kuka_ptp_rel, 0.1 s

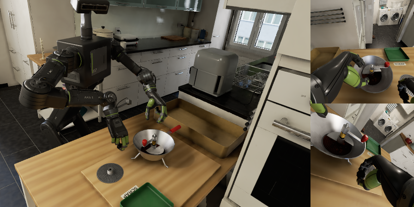R joints 80 70 -103 128 36 -80 102, 416 -321 901, -1 0 -100, 84 -54 0, 23, tips 15 28 124, 24 66 125, 6 67 125, -10 43 56, -22 42 51. L joints 61 -3 -62 84 28 -70 77, 526 -197 1010, 0 -52 -85, -99 9 -5, 42, tips 15 -18 124, 23 -75 125, 6 -76 125, -10 -40 66, -21 -39 60. Torso joints 450. Base. Camera 766 -1016 1527, -25 86 -45, 94 33 10

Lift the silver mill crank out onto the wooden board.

R: PTP_REL {A1 -1.36, A2 -0.93, A3 -0.64, A4 -1.04, A5 -1.41, A6 0.06, A7 2.07}
R: GRIP(8.3)
L: PTP_REL {A1 3.28, A2 -2.05, A3 -2.11, A4 -5.64, A5 4.21, A6 2.33, A7 -3.93}
L: GRIP(42.7)
